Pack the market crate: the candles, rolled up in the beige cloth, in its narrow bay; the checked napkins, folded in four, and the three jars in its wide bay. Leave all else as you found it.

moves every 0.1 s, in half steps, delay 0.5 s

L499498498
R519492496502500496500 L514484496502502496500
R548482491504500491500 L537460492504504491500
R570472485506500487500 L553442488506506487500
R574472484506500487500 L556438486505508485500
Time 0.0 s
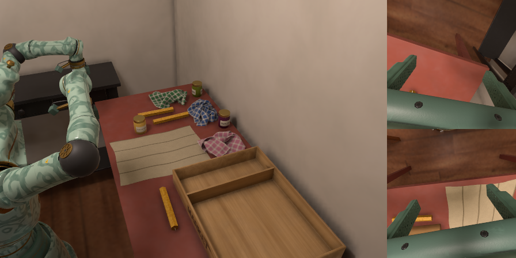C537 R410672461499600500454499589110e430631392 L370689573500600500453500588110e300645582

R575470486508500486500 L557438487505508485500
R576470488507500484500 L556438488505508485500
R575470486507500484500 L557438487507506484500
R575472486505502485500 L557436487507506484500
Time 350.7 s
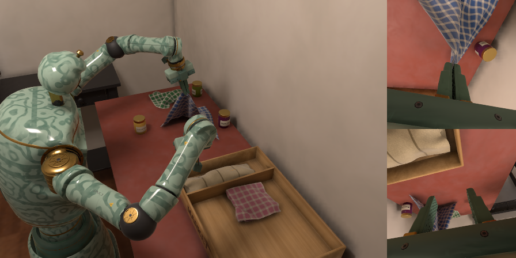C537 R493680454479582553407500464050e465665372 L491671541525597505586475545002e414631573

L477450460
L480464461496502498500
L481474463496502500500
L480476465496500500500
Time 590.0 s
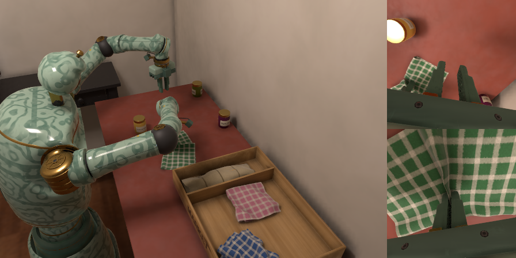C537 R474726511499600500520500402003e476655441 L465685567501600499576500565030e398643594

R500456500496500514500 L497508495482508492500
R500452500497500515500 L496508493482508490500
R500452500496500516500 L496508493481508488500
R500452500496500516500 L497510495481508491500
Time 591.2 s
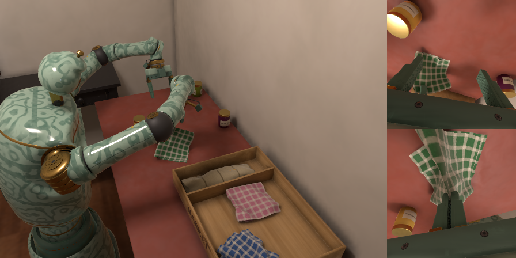C537 R474700512471596494521500402002e472646444 L464690564515591461586507550090e388658603

R499464498497500511500 L496508493484506489500
R497468499 L497508495486506487500e482514506
R497472499499500503500 L497508495487506489500
R499472498499500503500 L497506495487506489500
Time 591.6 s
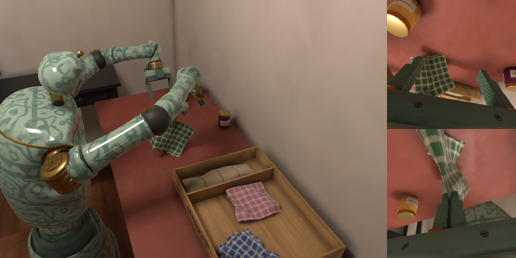C537 R475690512461592492521500402002e469642449 L463693563521582447590506544090e383665606

R499472498498500504500 L497506495487506489500
R500474500 L497506495488506488500
R498482501
L496500498496500498500
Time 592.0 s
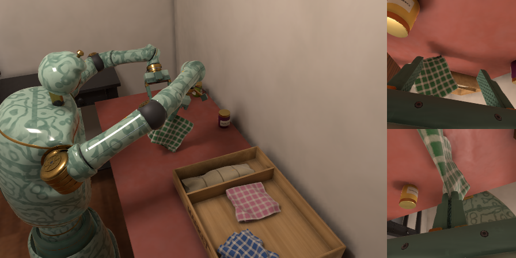C537 R475683512456589491521500402002e467640452 L463695562524575439592503540090e380667607

R499498498501500502500 L499498498
L499500498
hold
hold
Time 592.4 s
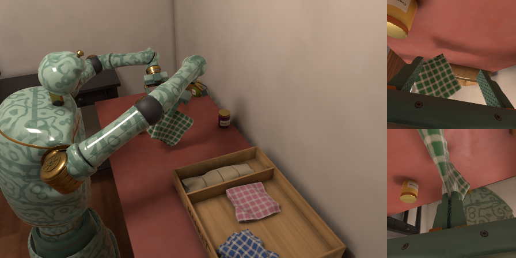C537 R475678512455588490521500402002e464638455 L462696561527568431593500536090e377671608

hold
hold
R499498498
hold
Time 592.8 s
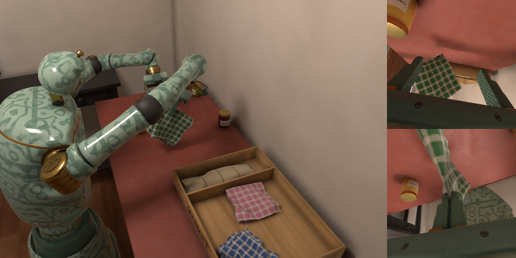C537 R475678512454588490521500402002e464638455 L462696561527567431593500536090e377671608

hold
R497498499
hold
R498494492499498498500
R497488483498494497500
R498484476498490497500
R496482473498490497500
R496482473496490498500
R496482473495488496500
R497482474497488495500
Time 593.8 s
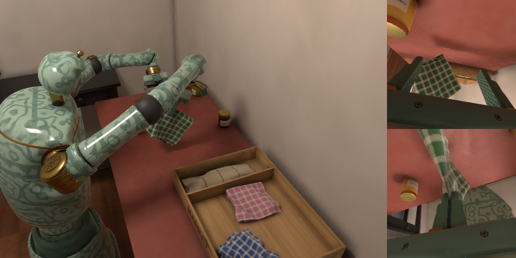C537 R475677511455589489522499402002e464636454 L462696561527567431593500536090e377671608

R496482473498490497500
R496482473496490498500
R496482473496490498500
R502482471495486496500
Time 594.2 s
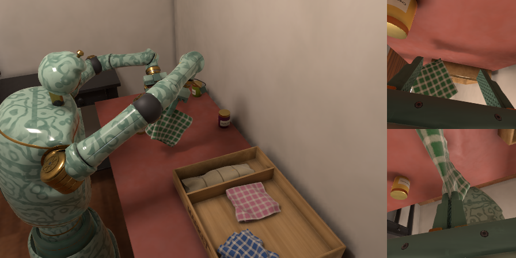C537 R474674506458589484529497404002e463632450 L462696561527567431593500536090e377671608

R509482464495480496500
R514484461495476496500
R515484459495476496500
R517486458494476497500
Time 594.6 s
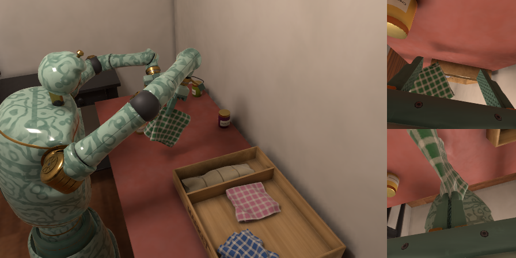C537 R473670500462590479536494407002e462627446 L462696561527567431593500536090e377671608

R517486458494476497500
R517486458494476494500
R517484458494476494500
R518484459495476496500
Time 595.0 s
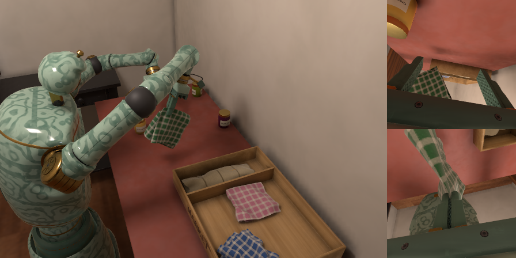C537 R475667493468590472549490413002e460622444 L462696561527567431593500536090e377671608

R516484460494476497500
R516486460494476497500
R515486459495476496500
R524486458495476496500
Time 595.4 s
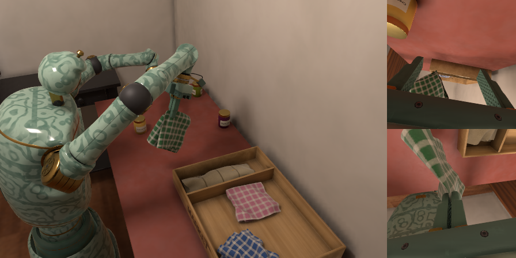C537 R479665486475590465561486422002e458619441 L462696561527567431593500536090e377671608

R536490458493474492500
R545494458495474491500
R548496456495474491500
R548496456495476491500
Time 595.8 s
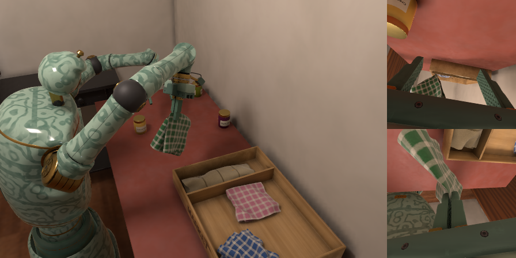C537 R483662476486589457574481436002e454613436 L462696561527567431593500536090e377671608

R548496456494474490500
R546496457495474491500e515506459
R546496457495474491500e516510456
R548496456495476491500e516512456
